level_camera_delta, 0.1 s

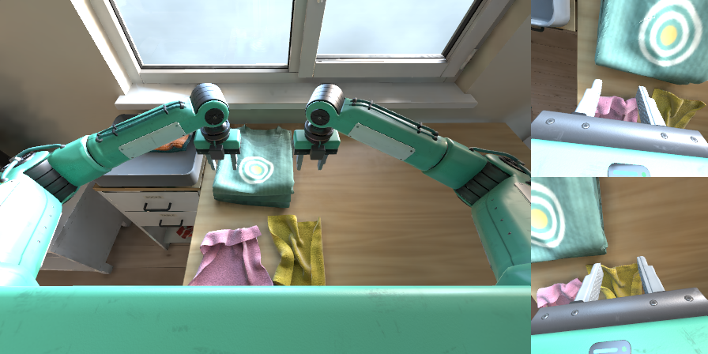R 129 517 410, 0 100 1, 100 0 1, 51. L -121 514 409, 0 100 0, 100 0 1, 51. Base. Head 0 54. Camera 1455, 0 81 58, 100 0 0

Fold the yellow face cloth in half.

R501500500 L501500500 B488452500
